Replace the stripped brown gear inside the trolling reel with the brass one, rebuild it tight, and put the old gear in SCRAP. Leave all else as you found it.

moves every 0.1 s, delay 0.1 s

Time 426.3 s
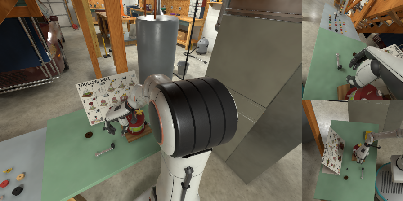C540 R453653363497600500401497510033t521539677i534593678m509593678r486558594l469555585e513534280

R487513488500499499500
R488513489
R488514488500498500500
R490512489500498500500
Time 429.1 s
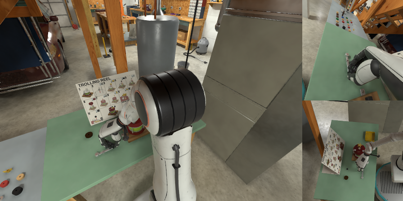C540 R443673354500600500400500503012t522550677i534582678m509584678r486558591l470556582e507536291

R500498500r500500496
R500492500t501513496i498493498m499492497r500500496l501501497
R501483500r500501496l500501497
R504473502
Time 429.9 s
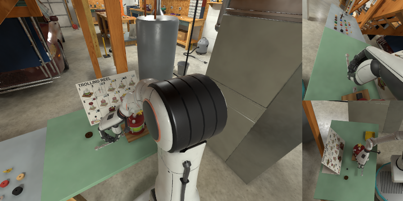C540 R446658357499600501400499503011t522550677i534582678m509584678r486559582l470559574e512535282

R527462523
R526463522498500500500m499490496r500502499
R526463522
R526463523499500500500
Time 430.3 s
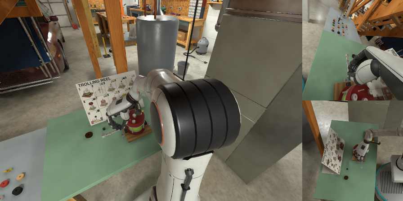C540 R458641367498600500400498503011t522551676i534582678m509584678r486560580l469560572e514534280

R526463523499500500500
R528465524
R530467526498499500500
R533474528
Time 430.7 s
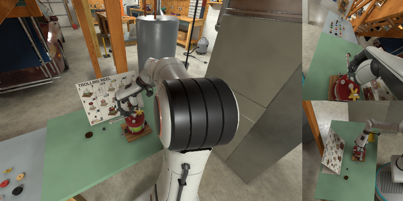C540 R469625377497600499400497503011t522551676i534582678m509583678r486561580l469560572e514535282

R535483530499500500500
R536491532499500500500
R537498533499500500500
R534506529499500500500
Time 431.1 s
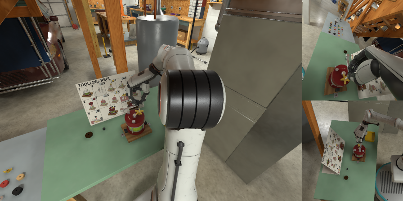C540 R484617390495600498400495502011t522551676i534582678m509583678r486561580l469560572e516537294

R528512523
R515516513
R505516504
R500510499
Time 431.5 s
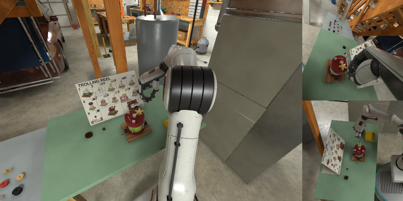C540 R495622400495600496400495502011t522551676i534582678m509583678r486561580l469560572e519541305

hold
hold
hold
R500502499500498500500
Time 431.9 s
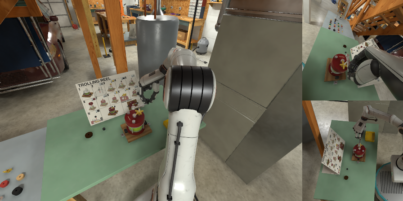C540 R496624400495600497400495502011t522551676i534582678m509583678r486561580l469560572e519541306

R500505498500497501500
R500506498
R501505499
R500505499
